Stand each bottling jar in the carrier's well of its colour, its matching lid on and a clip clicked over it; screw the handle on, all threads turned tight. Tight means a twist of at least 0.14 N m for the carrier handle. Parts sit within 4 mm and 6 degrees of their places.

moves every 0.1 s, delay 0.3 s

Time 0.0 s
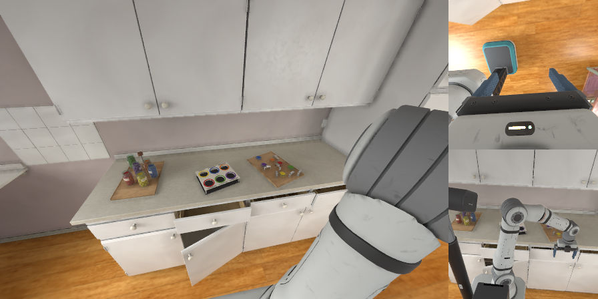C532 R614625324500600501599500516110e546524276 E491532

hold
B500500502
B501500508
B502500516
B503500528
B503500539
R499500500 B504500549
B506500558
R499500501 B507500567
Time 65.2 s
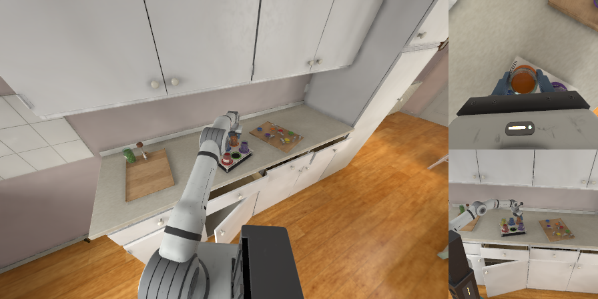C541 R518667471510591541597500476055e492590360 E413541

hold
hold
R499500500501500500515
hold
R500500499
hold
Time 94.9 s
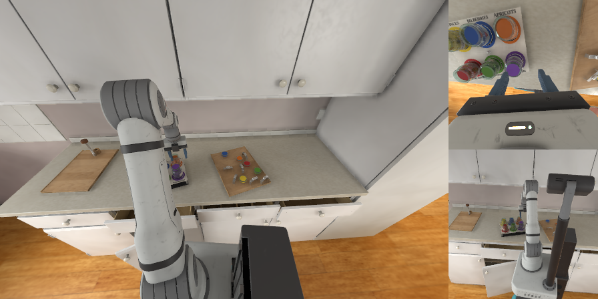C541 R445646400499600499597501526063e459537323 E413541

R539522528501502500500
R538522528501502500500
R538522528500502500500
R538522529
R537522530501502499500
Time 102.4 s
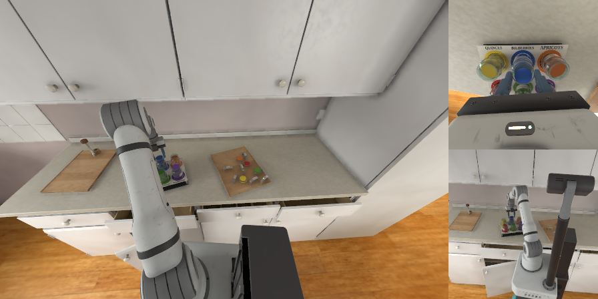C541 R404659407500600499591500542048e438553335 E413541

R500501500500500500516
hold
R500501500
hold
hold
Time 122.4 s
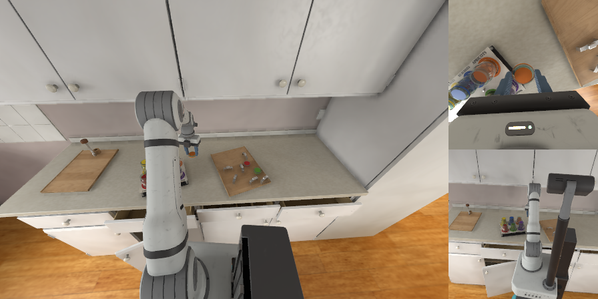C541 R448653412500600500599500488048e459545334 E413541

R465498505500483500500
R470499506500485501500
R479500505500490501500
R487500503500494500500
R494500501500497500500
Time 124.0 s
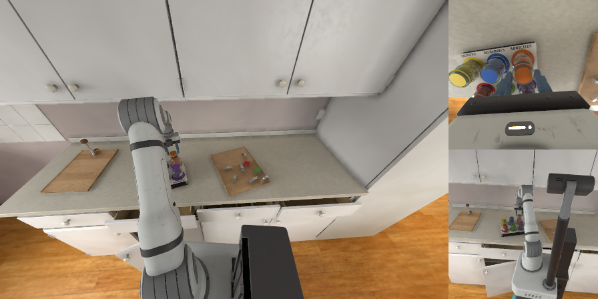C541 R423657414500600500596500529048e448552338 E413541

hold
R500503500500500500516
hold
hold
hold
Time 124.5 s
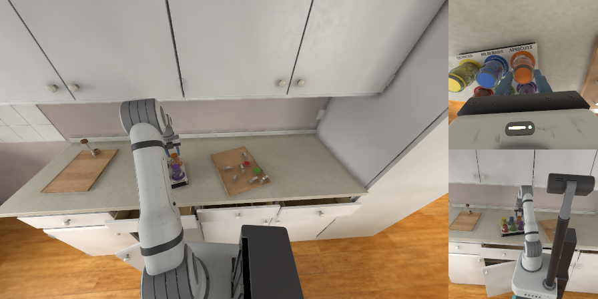C541 R423659415500600500596500529048e447553339 E413541

hold
hold
R500499500
hold
hold
hold
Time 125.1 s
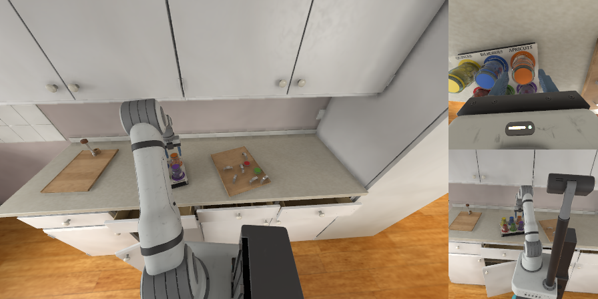C541 R423659414500600500596500529064e447553338 E413541

R500492500
R500483500
R504477498500501500500
R511476494500503500500
R525483486500506500500
R538492480500508500500
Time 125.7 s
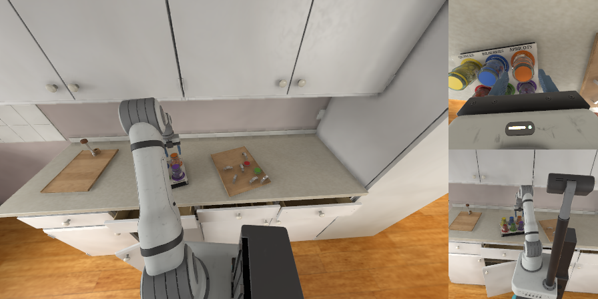C541 R424653414500600500596500529064e448550336 E413541

R548500484500509500500
R552505492500510500500
R553508499500510500500
R553508503500509500500
R553509505499509500500
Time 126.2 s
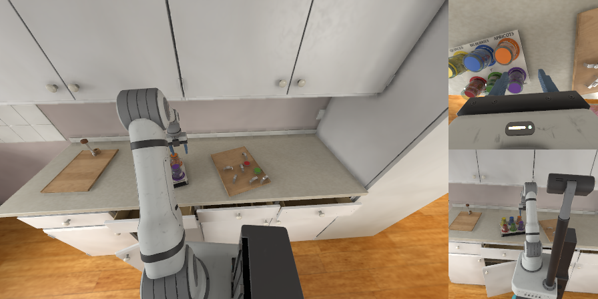C541 R445650407500600500599500514064e459542330 E413541

R553510507500509499500
R552510508500509499500
R552510508500508500500
R552510510500508500500
R552510511500509499500
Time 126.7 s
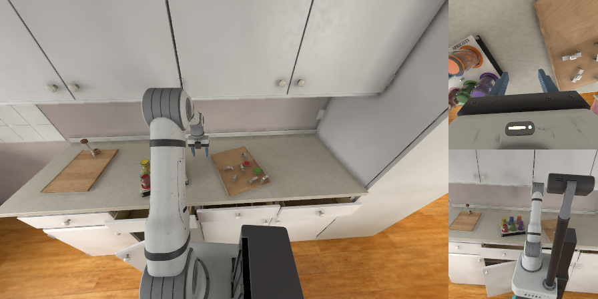C541 R474655410500600500600500497064e472544333 E413541

R552511510500509499500
R551512509500509500500
R551514509500509500500
R551515509500509499500
R551516509500509499500
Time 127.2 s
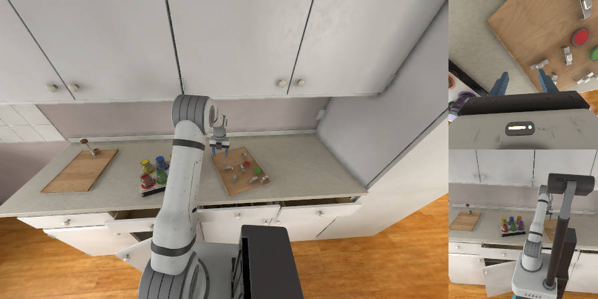C541 R502661416499600499598501480064e486552339 E413541

R549518508501509500500
R545520506501508500500
R539520504500507499500
R527516503500505499500
R515510501500503500500
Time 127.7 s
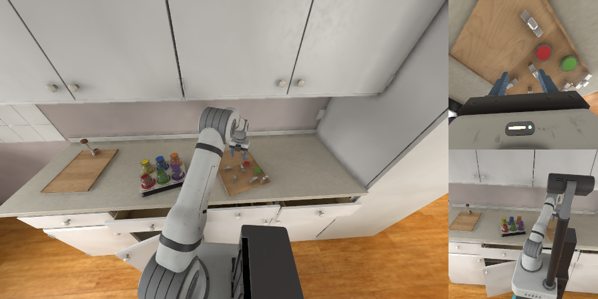C541 R529670420499600500593501464064e500565345 E413541

R506504500
R502501500
hold
hold
hold
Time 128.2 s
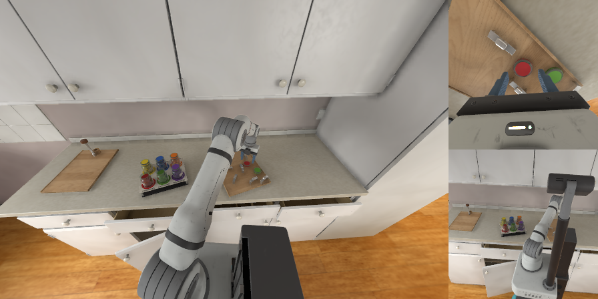C541 R538675421499600500591500460064e505571347 E413541

hold
hold
R499499500
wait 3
R499508500
R499516500
R499518501
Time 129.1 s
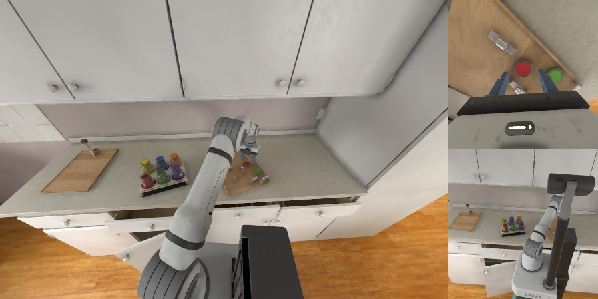C541 R538675421500600500592500460064e505571347 E413541

R500515501
R500508500
hold
hold
R500500500500500500476
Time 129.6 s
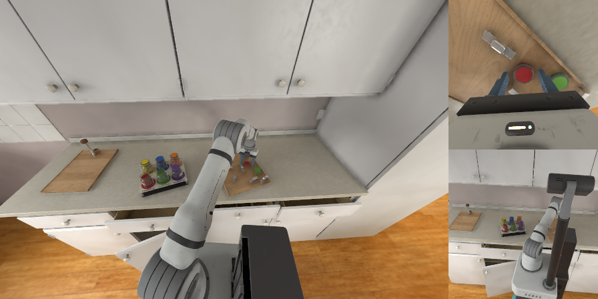C541 R537682421499600500591500460064e506575349 E413541

hold
hold
hold
hold
hold
hold
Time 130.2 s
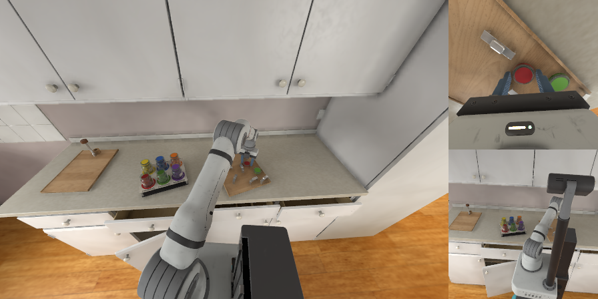C541 R537683421499600500591500460048e506575349 E413541

R500500500500500500490
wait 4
R500492500
R499482500
R495467498500496500500
R488457497500492500500
R477457494500490500500
R466464492500489500500
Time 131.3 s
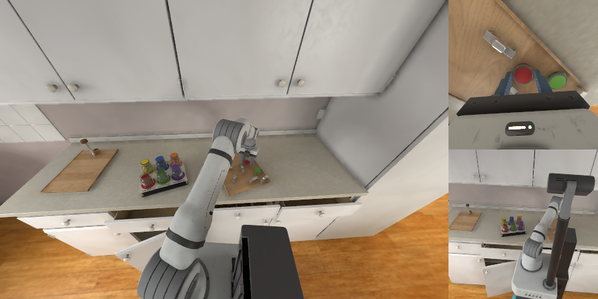C541 R537677421499600500592500460047e505571347 E413541

R456473490500489500500
R452481488500490500500
R450487487500490500500
R450489486499491500500
R450490486499491500500
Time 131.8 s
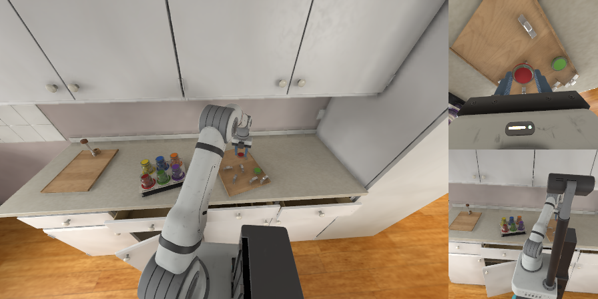C541 R520658417500600500598500479047e493554339 E413541

R449491485500491501500
R450491484500491501500
R450491484500491500500
R450491485500491500500
R450491484500491501500
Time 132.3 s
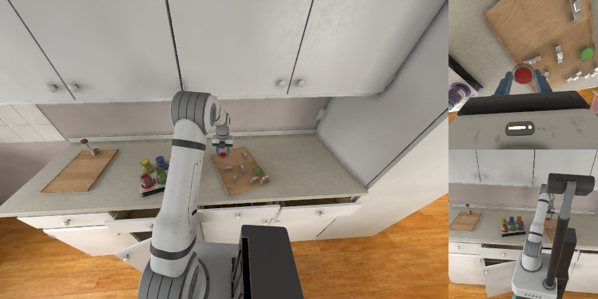C541 R492653409500600500600500496047e479543331 E413541

R450491483499491501500
R450491483499491500500
R450492484500491500500
R450493484500490501500
R450494483500490501500
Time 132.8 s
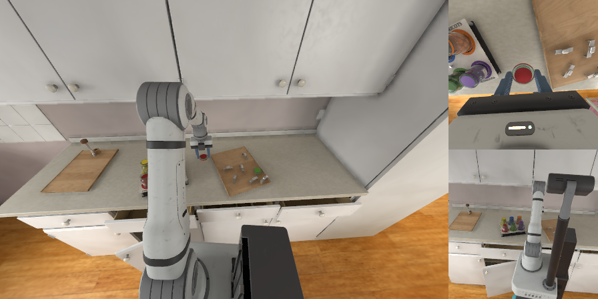C541 R462648399500600500599500515047e466536323 E413541

R450495484500491500500
R450497484500491500500
R450498484499491500500
R449500484499491501500
R449503484500491501500
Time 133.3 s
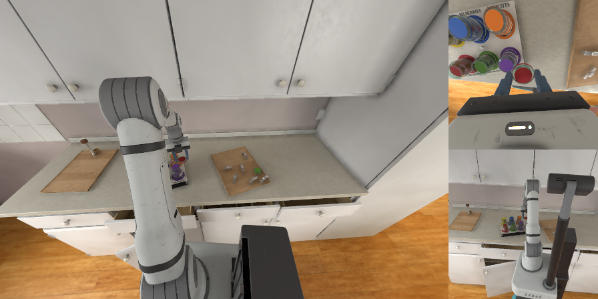C541 R435645390501600500595499533047e455533316 E413541

R450505484500490501500
R451507485500490500500
R454509486500492500500
R459510488500493501500
R472508492500494501500
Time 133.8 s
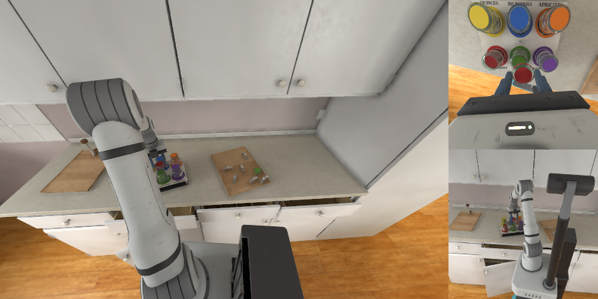C541 R407647381501600500587500549047e443535314 E413541

R484505496
R492502498500499500500
hold
hold
hold
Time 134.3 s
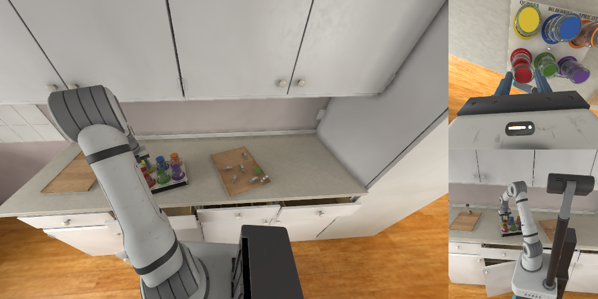C541 R394651377500600500583500556047e436538315 E413541

hold
hold
R501500500
hold
R501499500
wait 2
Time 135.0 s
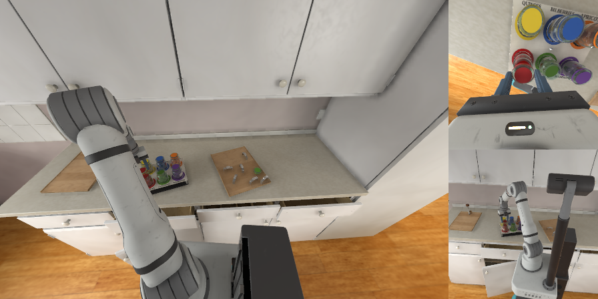C541 R394651377500600500583500556047e436538315 E413541

R500506500
R499512499
R499515499
R499515500
R500513500
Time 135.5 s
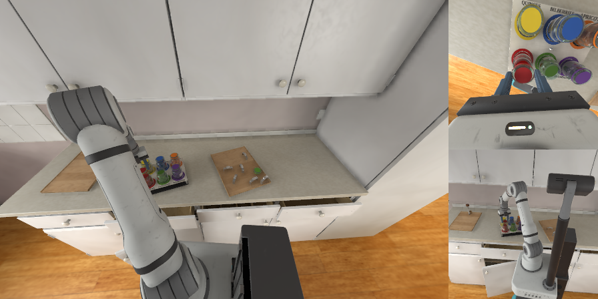C541 R394652377500600500583500556047e436538316 E413541

R500510500
hold
hold
R500502500500500500516
hold
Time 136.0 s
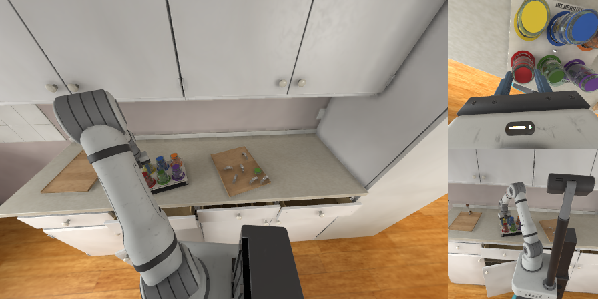C541 R393659377500600500583500556047e434541318 E413541

hold
hold
hold
hold
hold
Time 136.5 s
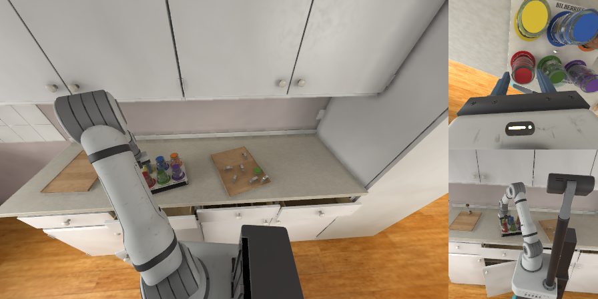C541 R393659377500600500583500556064e434541318 E413541

hold
R500492499
R501483500
R505473501500502500500
R512468502500504500500
R527472505500506500500
R541481508500508500500
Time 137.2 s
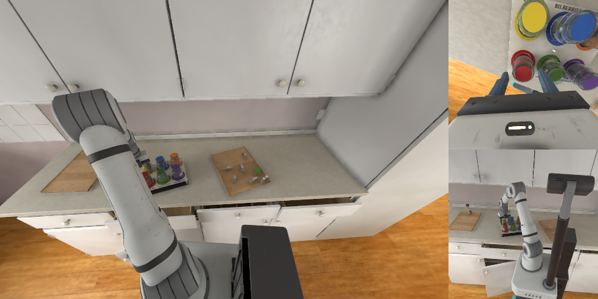C541 R394653377500600500583500555063e436538315 E413541

R550490509500509500500
R552496509500509500500
R552500509500508500500
R552503510500507500500
R553505510500507499500
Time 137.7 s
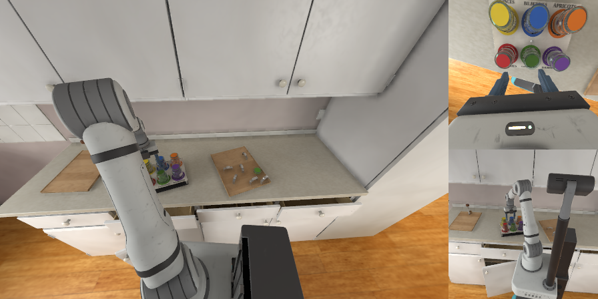C541 R416643381500600500590500543063e448532311 E413541

R553506509500507499500
R552507509500507499500
R552508510500507500500
R552509510500507500500
R551509510500507499500
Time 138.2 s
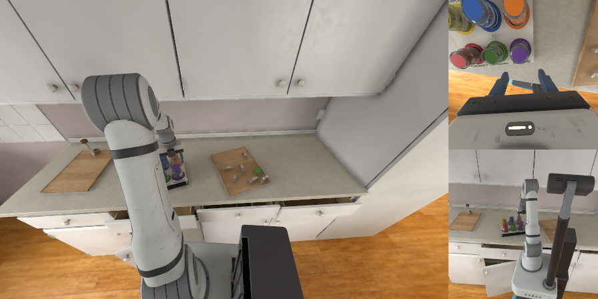C541 R445646386500600500595500530063e460531314 E413541

R551510509500506499500
R551510509500506500500
R552510510500507500500
R552510510500507499500
R551510510500507499500
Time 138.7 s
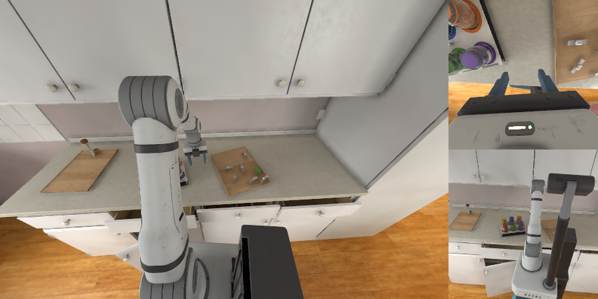C541 R473651392499600500598501518063e471534319 E413541

R551510509500506499500
R552510509500506499500
R552510509501507500500
R551511509501507500500
R551512509500507499500
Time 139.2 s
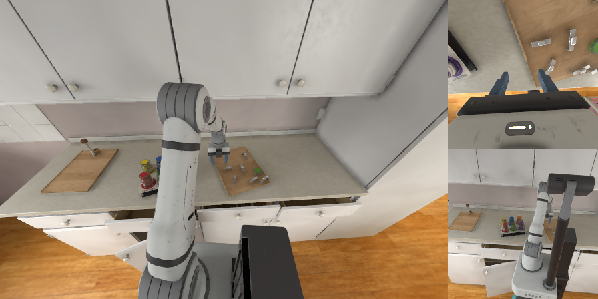C541 R498656397500600499600500507063e484540327 E413541

R551512509500507499500
R551513509500506500500
R550516508500506500500
R548519508500507499500
R543521508500507499500
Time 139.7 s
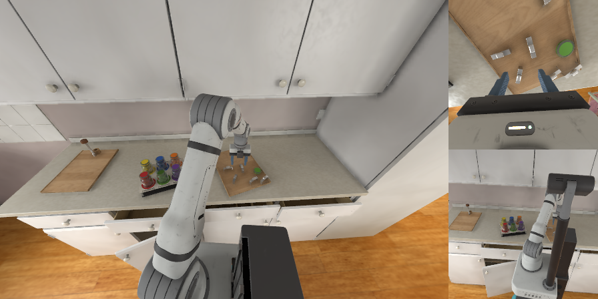C541 R530663402499600500600501493063e499551333 E413541

R537520507501505499500
R526516505501504499500
R515511503
R506505501500501500500
hold
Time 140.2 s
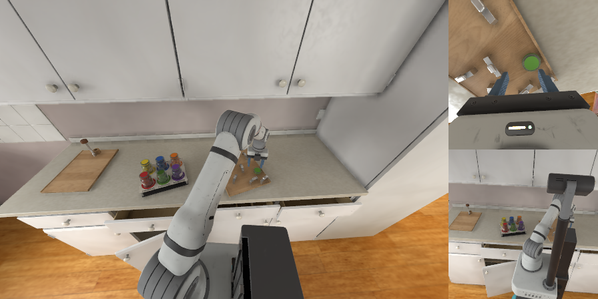C541 R550673406500600500598500483063e512564338 E413541

R500499500
hold
hold
hold
hold
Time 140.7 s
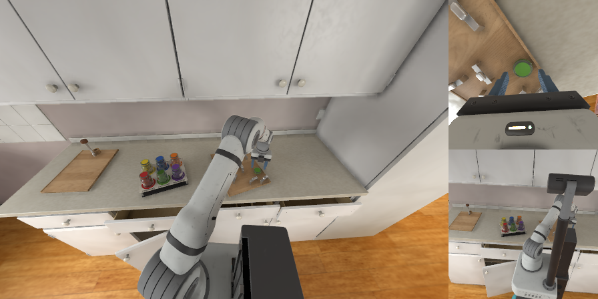C541 R553675406500600500598500481063e513566339 E413541

R499500500
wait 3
R500507500
R499515500
R499518500
R500515500
R500508500
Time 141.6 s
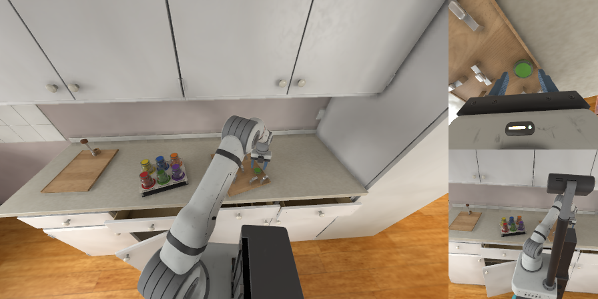C541 R552678406500600500598500481063e513568340 E413541

hold
hold
R500500500500500500476
hold
hold
hold
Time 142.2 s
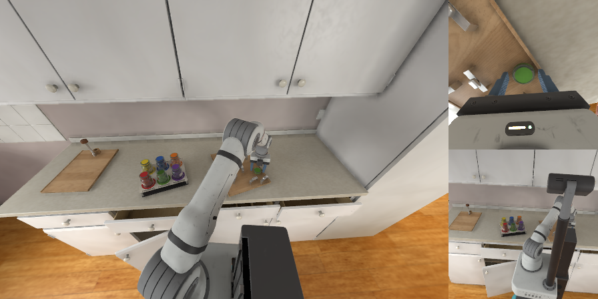C541 R552682406500600500598500481063e514570341 E413541

hold
hold
hold
R500500500500500500490
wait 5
R500492500
R498482499
R489471498500497500500
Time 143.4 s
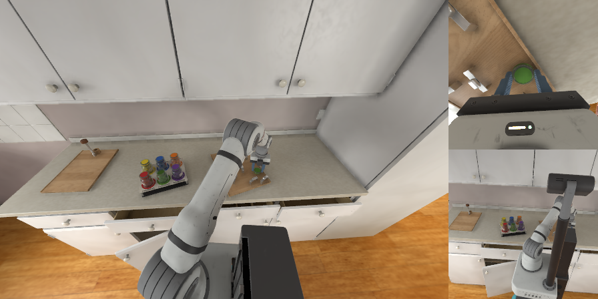C541 R552683406500600500598500481047e514570341 E413541

R479465497500494500500
R467467494500493500500
R457472493500493500500
R452477492499493500500
R451481492499493500500
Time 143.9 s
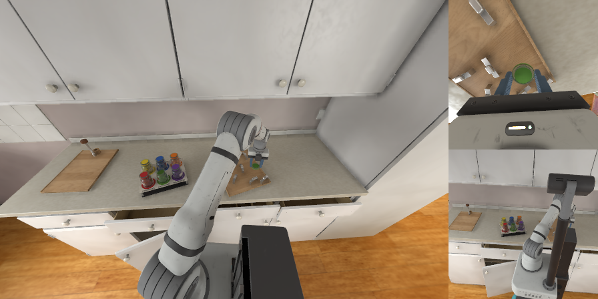C541 R542667404500600500599500489047e507558336 E413541

R450484491500493500500
R449486491500493501500
R449487491500494501500
R449489492500494500500
R449489492500494500500
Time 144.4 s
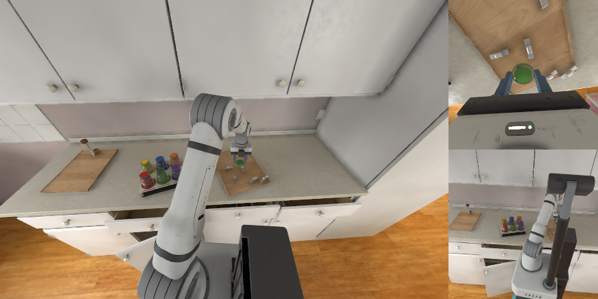C541 R514658400500600500600500502047e492545329 E413541

R449490491499494501500
R449490491499494501500
R448490492500494500500
R448490492500494500500
R448490492500494501500
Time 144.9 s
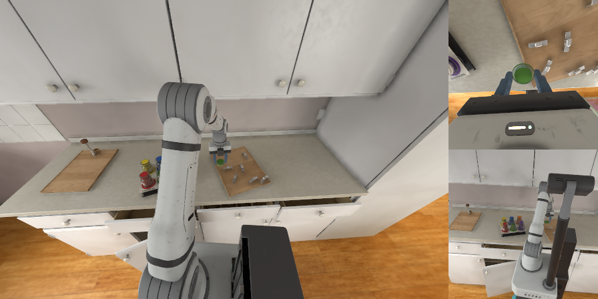C541 R486652395500600500599500514047e478537323 E413541

R449491492500494501500
R449491492500493500500
R448492492500493500500
R448493492500494501500
R448495492500494501500
